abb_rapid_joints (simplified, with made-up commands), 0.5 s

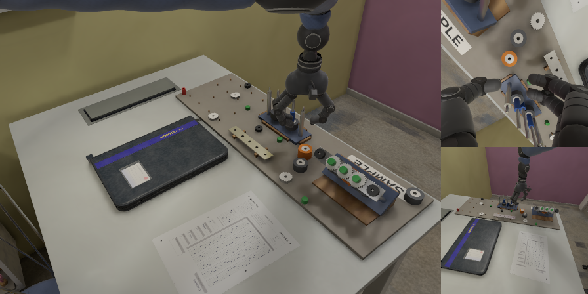R joints 86 82 -108 85 -69 2 -10, 579 -809 111, -1 2 -100, -23 97 2, 46, tips 0 -35 159, 15 33 160, -15 34 160. Torso joints 792. Base. Camera -230 -836 705, 72 25 -65, 27 -96 -7
MoveAbsJ [86.3,82.0,-107.6,84.8,-69.1,2.2,-10.1], v10, fine, tool0;
g_MoveTo 45.9;
Set_thumb [0.0,-35.0,158.7];
Set_index [15.2,33.2,159.9];
Set_middle [-15.2,33.6,160.1];
Set_torso [792.3];
Set_base [0.0,0.0,0.0];

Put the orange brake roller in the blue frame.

MoveAbsJ [80.7,83.2,-108.5,83.6,-62.2,2.2,-2.8], v150, fine, tool0;
g_MoveTo 46.2;
Set_thumb [0.0,-35.7,158.8];
Set_index [15.2,32.5,159.6];
Set_middle [-15.2,33.5,160.2];
